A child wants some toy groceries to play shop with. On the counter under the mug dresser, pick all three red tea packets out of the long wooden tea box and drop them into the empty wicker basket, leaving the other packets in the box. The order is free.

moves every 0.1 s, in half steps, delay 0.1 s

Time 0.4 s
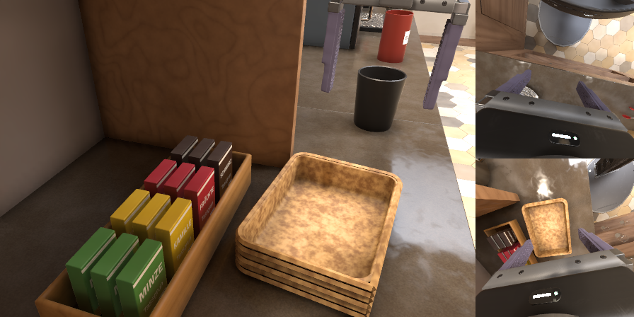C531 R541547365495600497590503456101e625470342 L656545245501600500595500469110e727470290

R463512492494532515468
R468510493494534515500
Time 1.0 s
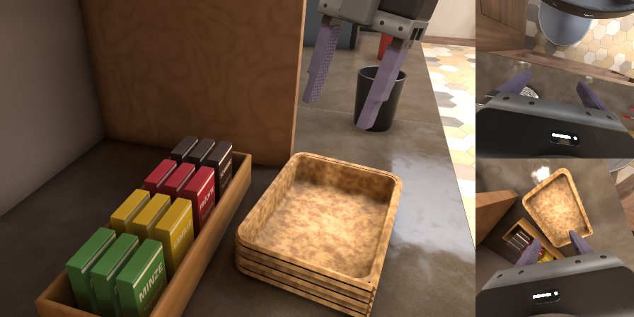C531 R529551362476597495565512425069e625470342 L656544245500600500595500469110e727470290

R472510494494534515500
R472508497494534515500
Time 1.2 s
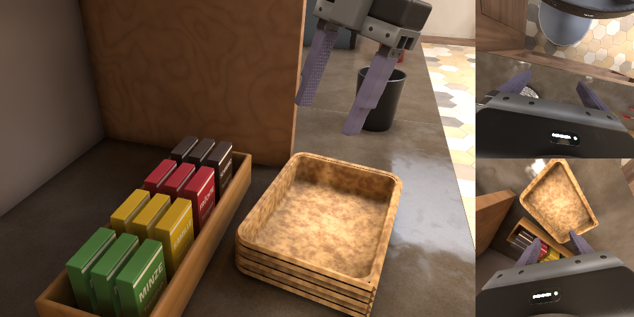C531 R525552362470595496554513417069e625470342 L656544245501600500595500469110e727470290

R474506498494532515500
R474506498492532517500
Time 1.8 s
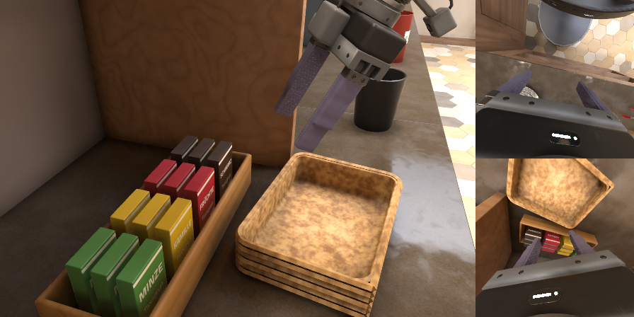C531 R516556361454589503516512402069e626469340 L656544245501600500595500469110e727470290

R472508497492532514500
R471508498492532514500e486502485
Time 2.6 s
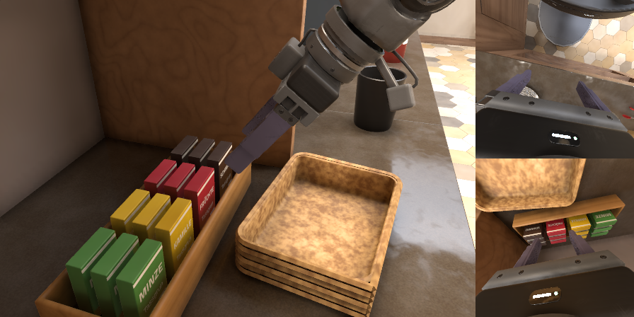C531 R499564360442579519470500405069e614473340 L656545245500600500595500469110e727470290

R470532507
R488514503
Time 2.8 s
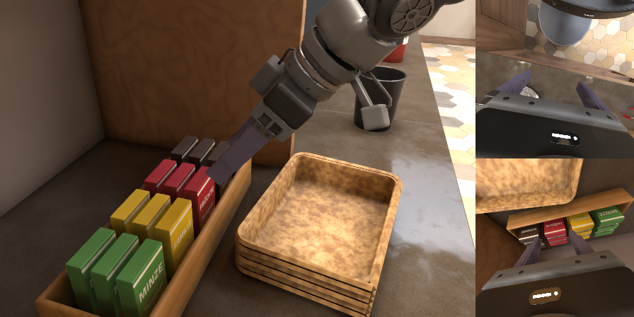C531 R494569361442579519469500405069e609475344 L656544245500600500595500469110e727470290

R500502500 L504498501
hold
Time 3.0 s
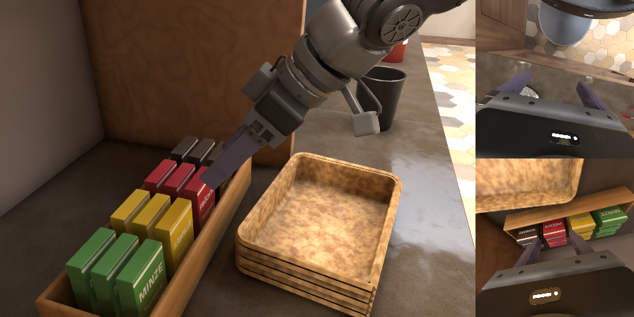C531 R494569361441579519469500405069e609476345 L656544245500600500595500469110e728470290

hold
hold
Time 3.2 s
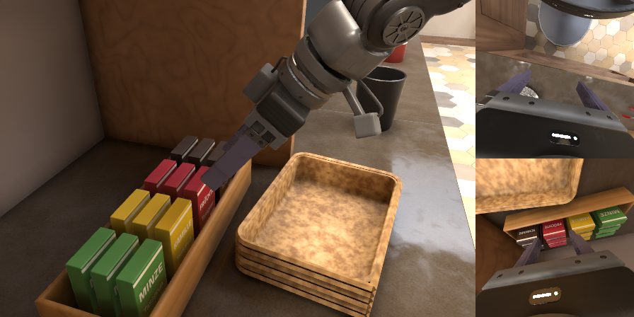C531 R494569361441579519469500405069e609476345 L656544245500600500595500469110e728470290

hold
hold
R503496502
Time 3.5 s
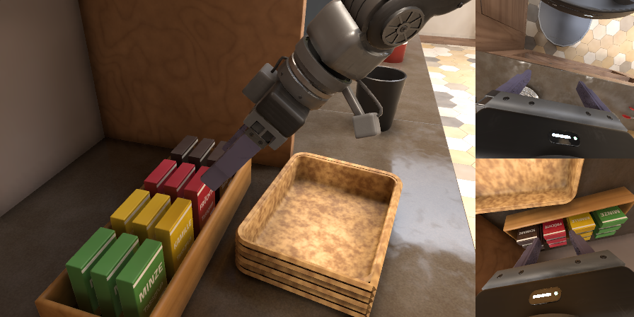C531 R494569361441579519469500405069e609476345 L656544245501600500595500469110e728470290

R505494504
R504496501
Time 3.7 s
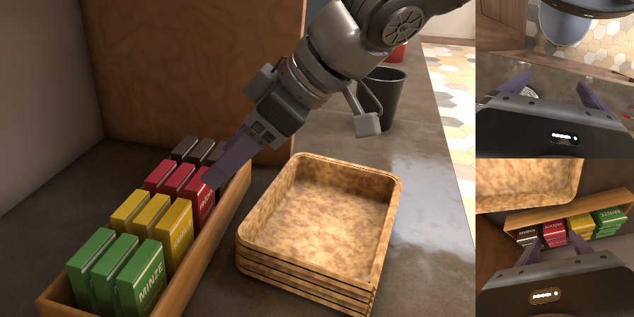C531 R494569361441579519469500405069e609475344 L656544245501600500595500469110e728470290

R503498500
hold
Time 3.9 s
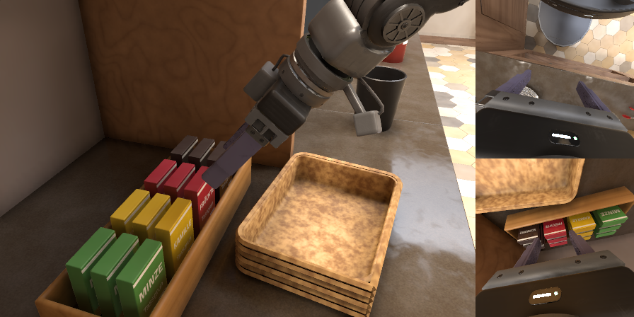C531 R494569361441579519469500405069e609475344 L656544245501600500595500469110e728470290

hold
R496506502
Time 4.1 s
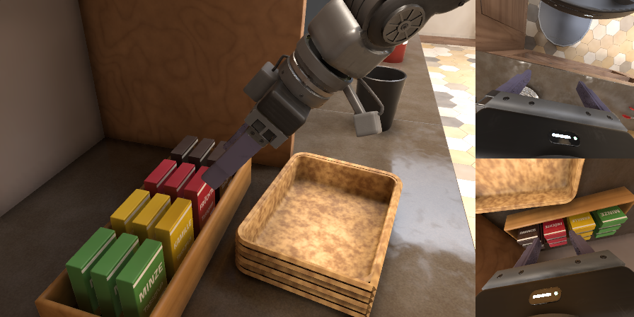C531 R494569361441579519469500405069e609475344 L656544245501600500595500469110e728470290

R486518505
R477530508500502500500
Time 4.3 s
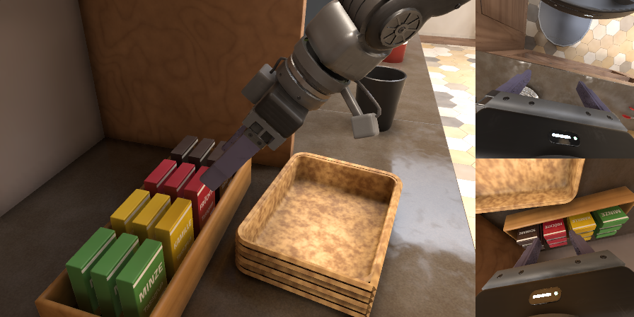C531 R493571361441579519469500405069e607477346 L656544245500600500595500469110e728470290

R473538510
R476534509
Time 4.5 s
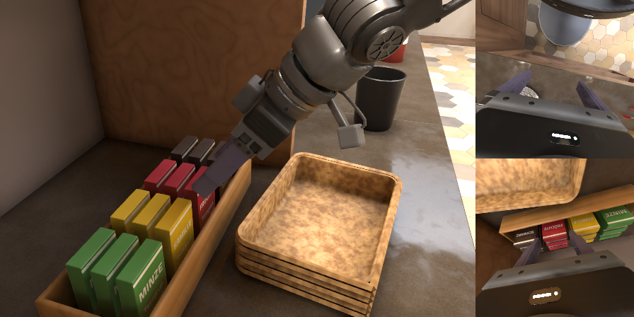C531 R489576362442579520468500405069e603480350 L656544245500600500595500469110e728470290

R482524507
R491512506
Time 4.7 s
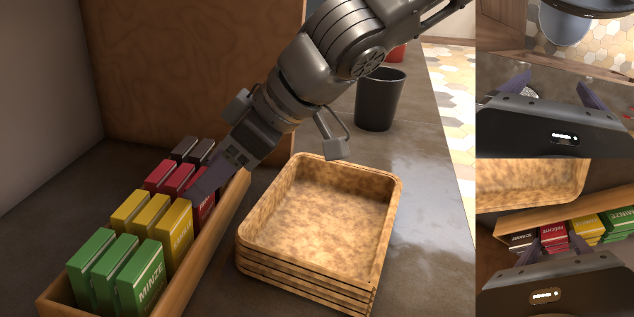C531 R487579363442579520468500405069e600482352 L656544245500600500595500469110e728470290

R499502502
hold
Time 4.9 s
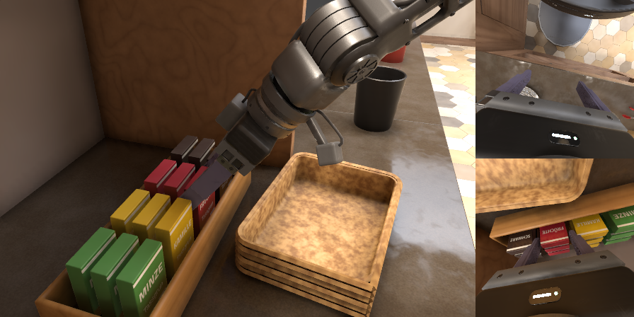C531 R486579363442579520468500405069e599482353 L656544245500600500595500469110e728470290

R503498500500500500497
R502498501
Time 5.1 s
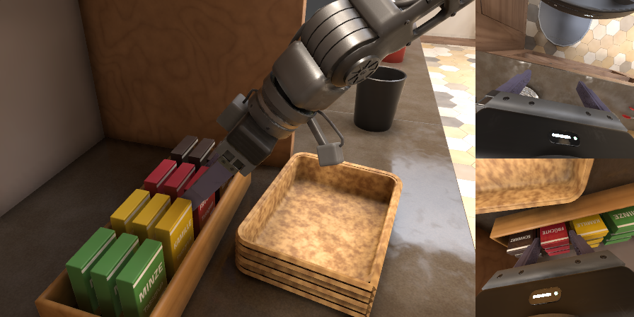C531 R487579363442579520468500405069e599482353 L656544245500600500595500469110e728470290

hold
hold
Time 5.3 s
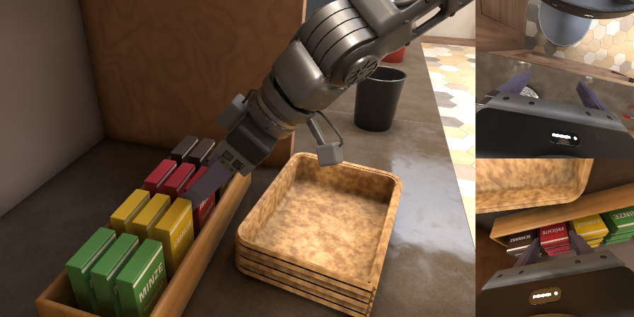C531 R486579363442579520468500405066e599483353 L656544245501600500595500469110e728470290

R503498500500500500497
hold
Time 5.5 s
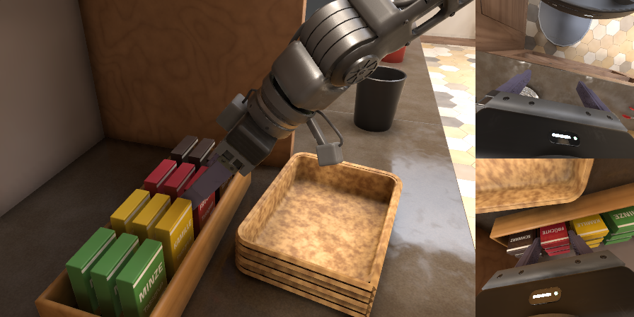C531 R486579363442579520468500405063e599483353 L656544245501600500595500469110e728470290

R502498501500500500497
hold
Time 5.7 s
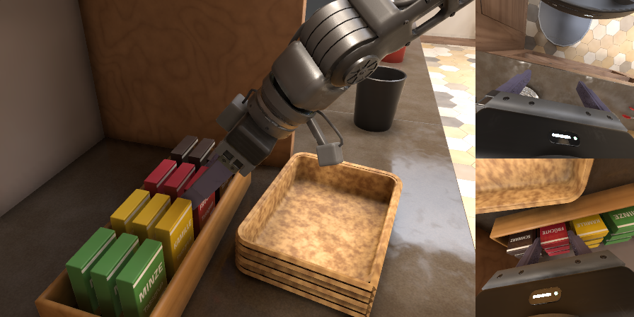C531 R486579363442579520468500405062e599483353 L656544245501600500595500469110e728470290

hold
R503498500499500502497
hold
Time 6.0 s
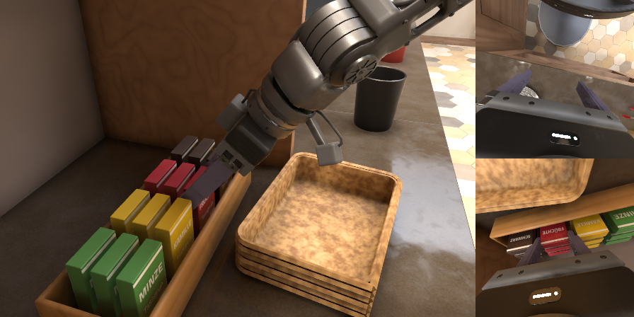C531 R486579363442579520468500405061e599483353 L656544245501600500595500469110e728470290

hold
R502494501
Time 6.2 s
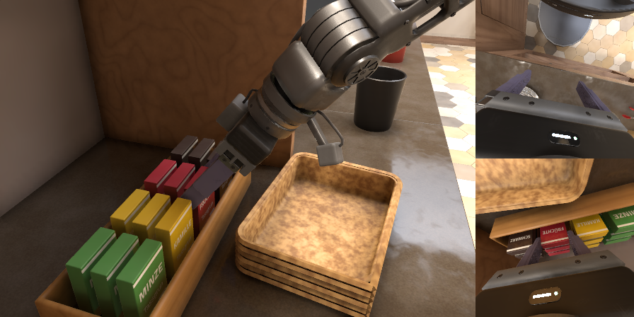C531 R486579363441579519468500405061e599482353 L656544245501600500595500469110e728470290

R502470501
R503444500
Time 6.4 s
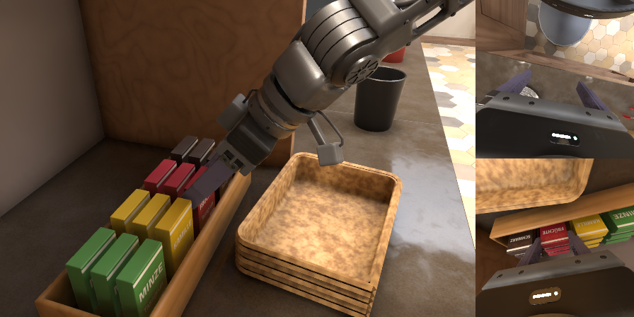C531 R486578363442579519468500405061e600482352 L656544245501600500595500469110e728470290

R506420499
R511406498501498498500
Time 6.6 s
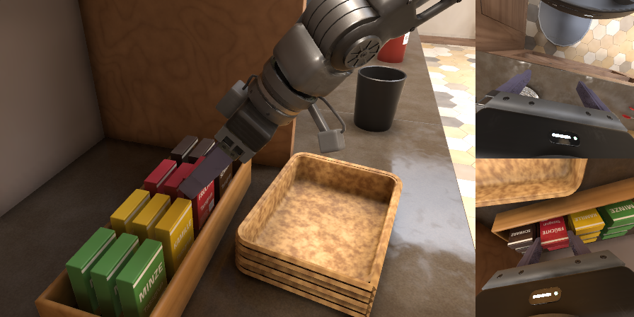C531 R487571363442579519468500405061e604479350 L656544245501600500595500469110e728470290

R531410488501490498500
R553424482500482500500e565464449
